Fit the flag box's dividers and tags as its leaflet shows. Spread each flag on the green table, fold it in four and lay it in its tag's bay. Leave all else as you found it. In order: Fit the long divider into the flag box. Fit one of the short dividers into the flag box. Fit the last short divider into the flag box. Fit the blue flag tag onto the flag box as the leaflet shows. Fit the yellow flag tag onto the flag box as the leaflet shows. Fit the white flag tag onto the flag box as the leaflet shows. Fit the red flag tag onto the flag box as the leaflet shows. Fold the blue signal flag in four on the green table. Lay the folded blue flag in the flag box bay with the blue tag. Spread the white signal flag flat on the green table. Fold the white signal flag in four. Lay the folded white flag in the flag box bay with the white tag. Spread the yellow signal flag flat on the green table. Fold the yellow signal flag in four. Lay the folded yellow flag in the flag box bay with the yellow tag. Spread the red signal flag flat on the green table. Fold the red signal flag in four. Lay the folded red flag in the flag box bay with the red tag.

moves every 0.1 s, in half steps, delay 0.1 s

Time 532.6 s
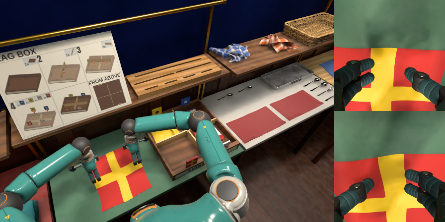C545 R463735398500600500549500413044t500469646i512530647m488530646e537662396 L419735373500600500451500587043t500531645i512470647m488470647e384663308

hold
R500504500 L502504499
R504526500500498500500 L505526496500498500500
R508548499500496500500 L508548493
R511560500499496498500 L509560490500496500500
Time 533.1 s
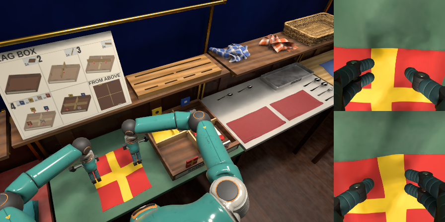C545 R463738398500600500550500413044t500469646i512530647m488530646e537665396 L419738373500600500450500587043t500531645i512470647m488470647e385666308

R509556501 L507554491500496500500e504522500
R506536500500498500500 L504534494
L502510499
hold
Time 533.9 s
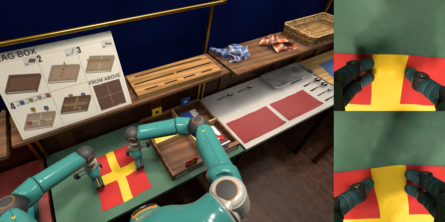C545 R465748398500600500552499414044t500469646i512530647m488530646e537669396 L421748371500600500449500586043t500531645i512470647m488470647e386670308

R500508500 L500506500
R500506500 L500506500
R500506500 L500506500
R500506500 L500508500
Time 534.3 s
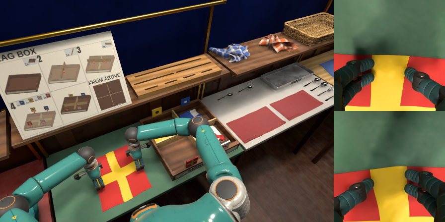C545 R465749398500600500552500414044t500469646i512530647m488530646e537670395 L421749371500600500449500586043t500531645i512470647m488470647e386670308

R500508500
hold
Li500499500
Lm500499500
hold
Rt500501500
hold
L498504501499500498500
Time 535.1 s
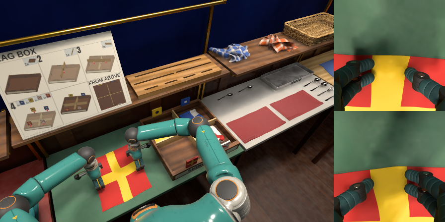C545 R465749398500600500552500414044t500469645i512530646m488530646e537670395 L421749371500600499449501586043t500531645i512471646m488471646e386670308

R500506500 L498504501497500497500i500498501
hold
R500504500 L500504500497500499500
L500506500497500499500
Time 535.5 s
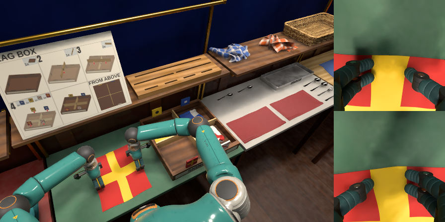C545 R465749398500600500552500414044t500469645i512530646m488530646e537670395 L421749371502600497449503586043t500531645i512470646m488470646e386671309

Lt500501501i500499501
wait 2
R500506500
hold
Lt500502500
hold
Rt500504500i500496500m500496500 Lt500497500i500505500m500504500
Rt500505500i500495500m500495500 Lt500496500m500505500
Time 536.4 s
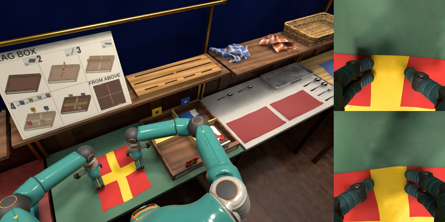C545 R465749398500600500552500414044t500469645i512530646m488530646e537670395 L421749371502600497449503586043t500530645i512470647m488470646e387671309

Li500506499
Rt500505500i500495500m500495500 Lt500496500i500506499m500505500
Rt500505500i500495500m500495500 L499506498t500496500i500505500m500505500
Rt500505500 Lt500496500i500504500m500505500
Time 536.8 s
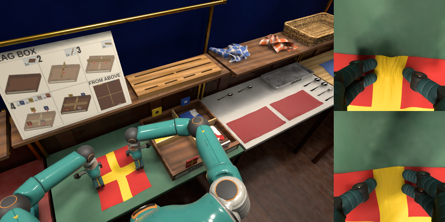C545 R465749398500600500552500414034t500474645i512525646m488524646e537670395 L421749372502600497449503586033t500527645i512476646m488476646e386671309

Rt500505500i500496500m500495500 Lt500496500i500504500m500505500
Rt500504500i500496500m500496500 Lt500496500i500505500m500505500
Rt500504500i500496500m500496500 L499508498t500496500m500505500
Rt500504500i500496500m500495500 Lt500496500i500504500m500505500
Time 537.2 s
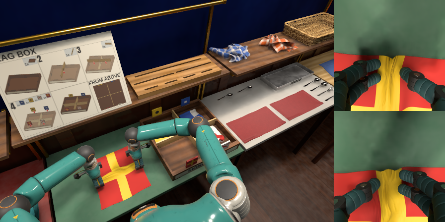C545 R465749398500600500552500414024t500479645i512521646m488519646e537670395 L421749371502600497449503586024t500523645i512481646m488482646e386671309

Rt500504500i500496500 Lt500496500i500504500m500505500
Rt500504500i500496500m500495500 Li500504500m500505500
R503508501t500504500i500496500m500495500 Lt500497501i500504500m500505500
Rt500504500i500496500m500495500 Lt500497501i500504501m500505500
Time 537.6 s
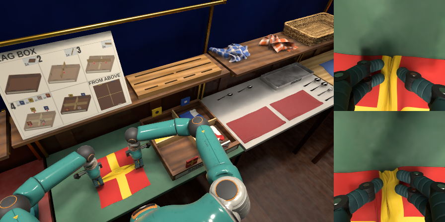C545 R465749398500600500552500414015t500484645i512517646m488514647e537670395 L421749371502600497449503586015t500519645i512486646m488487647e386671309

R503506501t500504501i500496501m500495500 Lt500496500i500504500m500505500
Rt500503501i500496501m500495500 L501508497t500496500i500505500m500505500
Rt500504500i500496500m500495500 Lt500496500i500505500m500505500
Rt500505500i500495500m500495500 L499506498t500496500i500505500m500506500
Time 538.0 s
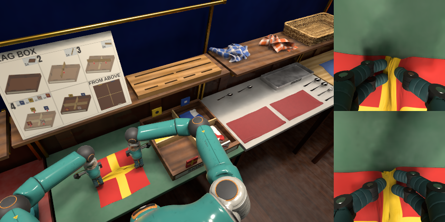C545 R465749398500600500552500414006t500488646i512513647m488508647e537670395 L421749371502600497449503586007t500515645i512490646m488492647e386671309

Rt500505500i500495500m500495500 Lt500496500i500505500m500506500
Rt500499500i500495500m500494500 Lt500495500i500505500m500506499
Rt500499499i500494499m500494499 Lt500495500i500505500
Ri500493499m500494499 Lt500499500i500503500m500502499
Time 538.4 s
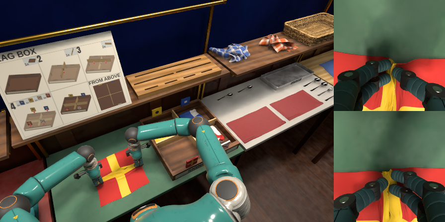C545 R465749398500600500552500414002t500488646i512509647m488505648e537670396 L421749371502600497449503586000t500512646i512496647m488496647e386671309

R501506502 Lt500496498i500503498m500505498
Rt500501500i500494500m500498499 Lt500492497i500506497m500508497
Rt500501500i500494500 Lt500490496i500506497m500509496
Rt500504498i500497498m500495498
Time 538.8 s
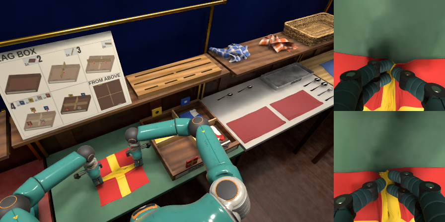C545 R465749398500600500552500414001t500486646i512505647m488503647e537670396 L421749371502600497449503586000t500511646i512497646m488497647e386671309

Rt500508497i500495497m500492497
Rt500510496i500494496m500491496
hold
L499508498
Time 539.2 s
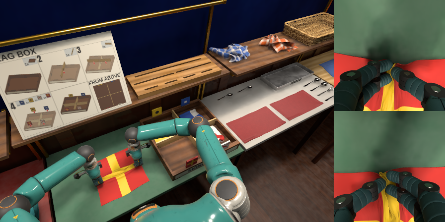C545 R465749398500600500552500414000t500488645i512503646m488501647e537670396 L421749371502600497449503586000t500511645i512497646m488497647e386671309

hold
hold
R503508501
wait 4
L499506498
hold
hold
R502506499 L499508498
hold
hold
L499506498
hold
R503508501
L499508498
hold
R503506501
hold
hold
R502508499
hold
hold
R504494494499502498500 L499492496
R506478487499506498500 L499478492500504500500
R505462481500508500500 L499462492501508502500
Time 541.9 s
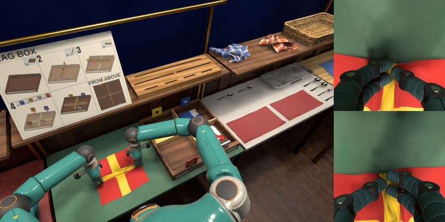C545 R466747397501600500550499413000t500488645i512503646m488501647e538669396 L421747371502600497450503586000t500510645i512497646m488498647e386670308

R506454476500508500500i500495498 L500454489501508502500
R509454473499510498500 L500452489502508499500
R506452472499510498500 L500452489502510499500
R506452472500510500500 L500452489500510500500
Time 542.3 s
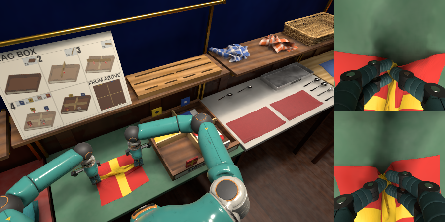C545 R467738392501600500545500410000t500488645i512503646m488501647e540664397 L421738369501600498455502589000t500510645i512497646m488498647e383664306

R506452472500510500500 L500452489500510500500
R508452471499510498500 L499452487501510502500
R506454472499510498500 L500454489501512502500
R506460470500510500500 L498460490500512500500
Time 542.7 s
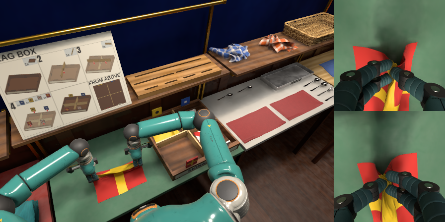C545 R468727386501600501538500407000t500488645i512503646m488501647e541658397 L421727366500600499462501592000t500510645i512497646m488498647e381658303

R505470468498512501500e500478500 L498470488500510500500
R506476466497514499500 L499476486500512500500
R505480462499514498500 L497480486500514500500e493482488
R503484458500514500500 L496484484500514500500
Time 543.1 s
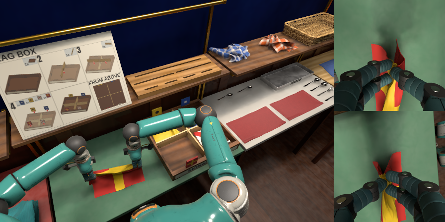C545 R469721379501600500529500404000t500488645i512503646m488501647e541654397 L420721364500600500471501596000t500510645i512497646m488498647e379655301

R501486459500514500500 L496486484500514500500
R503486458497514499500 L498486484498514501500
R503486458497514499500 L499484486498516501500
R501486459500514500500 L499484486500516500500
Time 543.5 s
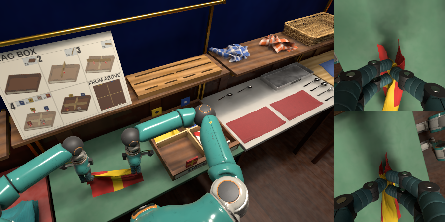C545 R470717370501600500518500402000t500488645i512503646m488501647e539653397 L419717360500600499481501598000t500510645i512497646m488498647e378652298

R500486457500514500500 L498486484499514498500
R500484457499516498500 L496486484500514500500
R501484459499516498500 L498486484500514500500
R501484459500514500500 L499484486500514500500
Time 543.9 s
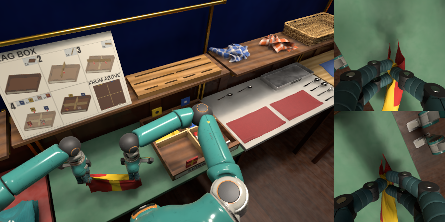C545 R470714361501600500507500400000t500488645i512503646m488501647e535651396 L419714357500600499492501600000t500510645i512497646m488498647e376651295

R501486459500514500500 L501486485500516500500
R500486457500514500500 L501486485500516500500
R499486458499514498500 L501486485500514500500
R498486462499514498500 L499486487500512500500
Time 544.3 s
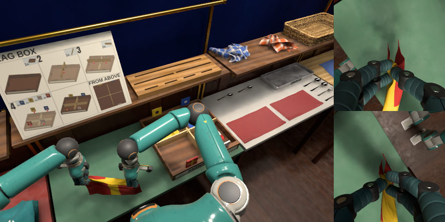C545 R470710352501600500496500400000t500488645i512503646m488501647e530649395 L419710354500600500503500600000t500510645i512497646m488498647e375649292

R498488467498512501500 L499488487498512501500
R500490472498510501500 L500490489498510501500
R500492478500508500500 L502492493500508500500
hold
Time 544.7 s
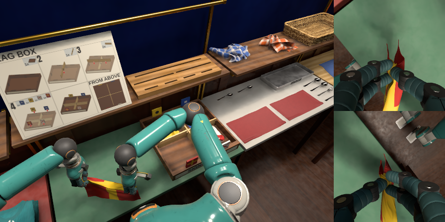C545 R470708345501600500488500401000t500488645i512503646m488501647e527647393 L419708351500600499512501599000t500510645i512497646m488498647e375648291

hold
R500500500 L500500500
hold
R500502500 L500500500
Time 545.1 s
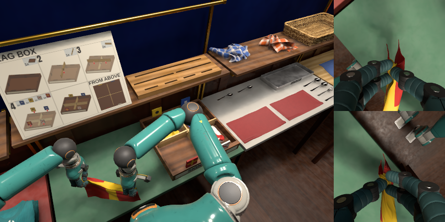C545 R470708344501600500487500401000t500488645i512503646m488501647e526647393 L419708351500600499513501599000t500510645i512497646m488498647e375648291

R501512508 L501510508
R503522518 L503522518
R504530526e518512508 L504532526
R504532533 L503534531e510514526
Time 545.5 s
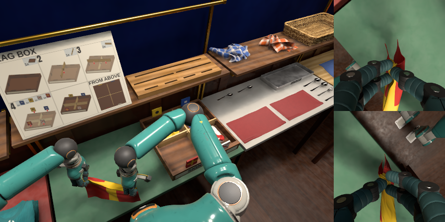C545 R470711346501600500487500401000t500488645i512503646m488501647e529649394 L419711353500600499513501599000t500510645i512497646m488498647e376650294

R505536535 L504536533
R506536536 L504534537
R506538538 L504538537
R506538538 L504538537
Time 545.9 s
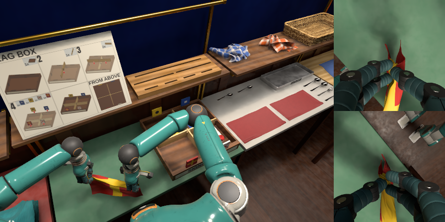C545 R471718354501600500487500401000t500488645i512503646m488501647e534654396 L420718361500600499513501599000t500510645i512497646m488498647e379654300

R506538536 L506540536
R505540535 L505542535
R504536533 L504538533
R504530533 L503530531
